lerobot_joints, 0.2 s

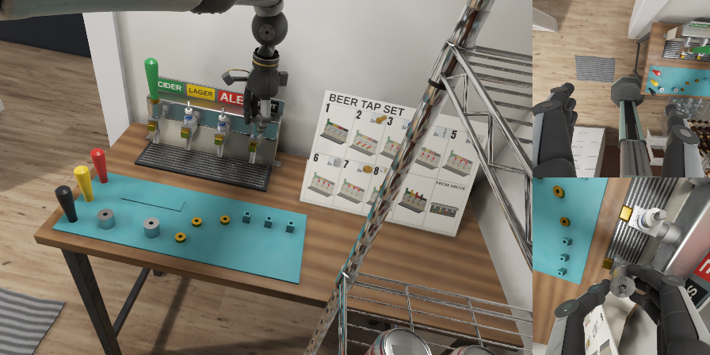R joints 82 33 -103 32 -76 11 64, 647 -458 184, -1 -1 -100, 90 44 -1, 30, tips 0 -22 145, 23 17 146, 0 25 147, -23 18 146. L joints 143 19 -128 93 -72 48 -115, 536 145 543, 0 0 -100, 0 -100 0, 126, tips 0 76 145, 23 -74 147, 0 -74 147, -23 -74 147. Torso joints 898. Base. Camera -112 -552 671, 75 5 -66, 17 -98 12
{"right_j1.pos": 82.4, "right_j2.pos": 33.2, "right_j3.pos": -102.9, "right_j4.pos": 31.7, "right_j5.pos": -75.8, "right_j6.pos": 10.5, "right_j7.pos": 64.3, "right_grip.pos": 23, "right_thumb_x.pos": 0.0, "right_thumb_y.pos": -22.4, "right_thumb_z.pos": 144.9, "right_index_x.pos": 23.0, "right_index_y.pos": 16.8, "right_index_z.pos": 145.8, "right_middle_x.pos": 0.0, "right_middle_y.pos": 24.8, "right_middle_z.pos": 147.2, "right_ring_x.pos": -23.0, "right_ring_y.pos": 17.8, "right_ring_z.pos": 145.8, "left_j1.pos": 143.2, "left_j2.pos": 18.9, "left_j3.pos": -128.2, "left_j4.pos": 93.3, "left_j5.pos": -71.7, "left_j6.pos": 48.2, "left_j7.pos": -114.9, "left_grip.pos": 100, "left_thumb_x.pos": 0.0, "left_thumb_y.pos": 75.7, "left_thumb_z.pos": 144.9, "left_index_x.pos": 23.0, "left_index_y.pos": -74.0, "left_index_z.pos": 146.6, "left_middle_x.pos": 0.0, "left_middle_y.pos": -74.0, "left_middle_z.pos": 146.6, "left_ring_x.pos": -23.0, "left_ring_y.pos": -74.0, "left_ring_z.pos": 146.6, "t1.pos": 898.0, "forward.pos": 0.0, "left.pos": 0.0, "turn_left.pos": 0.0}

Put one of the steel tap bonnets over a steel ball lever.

{"right_j1.pos": 82.5, "right_j2.pos": 33.7, "right_j3.pos": -102.9, "right_j4.pos": 32.8, "right_j5.pos": -75.6, "right_j6.pos": 10.3, "right_j7.pos": 91.3, "right_grip.pos": 12, "right_thumb_x.pos": 0.0, "right_thumb_y.pos": -16.4, "right_thumb_z.pos": 142.7, "right_index_x.pos": 23.0, "right_index_y.pos": 15.9, "right_index_z.pos": 145.5, "right_middle_x.pos": 0.0, "right_middle_y.pos": 14.8, "right_middle_z.pos": 145.2, "right_ring_x.pos": -23.0, "right_ring_y.pos": 16.9, "right_ring_z.pos": 145.5, "left_j1.pos": 143.3, "left_j2.pos": 18.9, "left_j3.pos": -128.1, "left_j4.pos": 93.3, "left_j5.pos": -71.7, "left_j6.pos": 48.3, "left_j7.pos": -114.9, "left_grip.pos": 100, "left_thumb_x.pos": 0.0, "left_thumb_y.pos": 75.7, "left_thumb_z.pos": 144.9, "left_index_x.pos": 23.0, "left_index_y.pos": -74.0, "left_index_z.pos": 146.6, "left_middle_x.pos": 0.0, "left_middle_y.pos": -74.0, "left_middle_z.pos": 146.6, "left_ring_x.pos": -23.0, "left_ring_y.pos": -74.0, "left_ring_z.pos": 146.6, "t1.pos": 897.8, "forward.pos": 0.1, "left.pos": 0.0, "turn_left.pos": 0.0}
